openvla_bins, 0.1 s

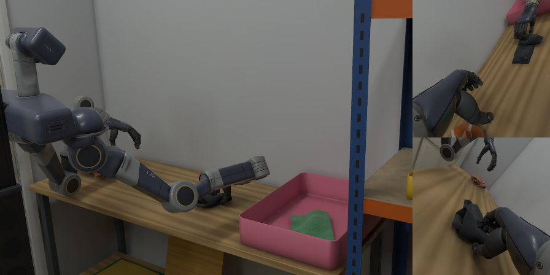R 40 214 1781, -21 82 53, -64 -52 56, 36, tips 15 20 124, 21 71 125, 4 71 126, -12 72 121, -28 90 109. L -311 44 1937, 18 93 31, -93 27 -25, 70, tips 15 -4 124, 21 -89 125, 4 -89 125, -13 -90 122, -28 -91 108. Base. Camera 1522, -5 -96 -28

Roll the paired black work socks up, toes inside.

128 128 129 128 128 128 78 128 129 128 128 127 128 128 128 128 128 127 128 128 128 128 128 128 128 128 128 128 185 128 128 128 128 128 128 128 128 128 128 128 128 128 128 128 128 128 128
